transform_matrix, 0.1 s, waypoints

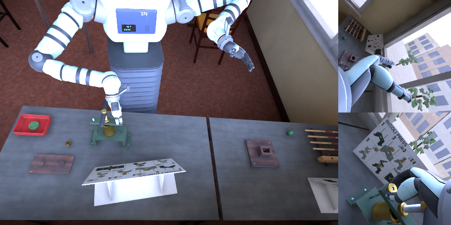R 440 -120 236, -1 1 -100, 100 5 -1, 19, tips 14 23 104, 20 55 105, 5 55 105. L 456 363 617, 94 -28 17, -33 -88 35, 81, tips 13 10 103, 18 -89 104, 3 -89 105. Base. Camera 954 -74 1094, -52 21 -83, 18 98 13
right matrix: -0.051 0.999 -0.010 0.440 0.999 0.051 0.007 -0.120 0.007 -0.010 -1.000 0.236; gripper: 0.019; thumb: 0.014 0.023 0.104; index: 0.020 0.055 0.105; middle: 0.005 0.055 0.105
left matrix: -0.052 -0.328 0.943 0.456 0.387 -0.877 -0.284 0.363 0.920 0.351 0.173 0.617; gripper: 0.081; thumb: 0.013 0.010 0.103; index: 0.018 -0.089 0.104; middle: 0.003 -0.089 0.105
base: 0.000 0.000 0.000

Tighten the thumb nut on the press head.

right matrix: 0.480 0.877 0.002 0.441 0.877 -0.480 -0.007 -0.121 -0.005 0.005 -1.000 0.236; gripper: 0.005; thumb: 0.013 0.040 0.099; index: 0.019 0.048 0.103; middle: 0.005 0.044 0.101
left matrix: -0.053 -0.328 0.943 0.457 0.385 -0.878 -0.284 0.363 0.922 0.348 0.173 0.617
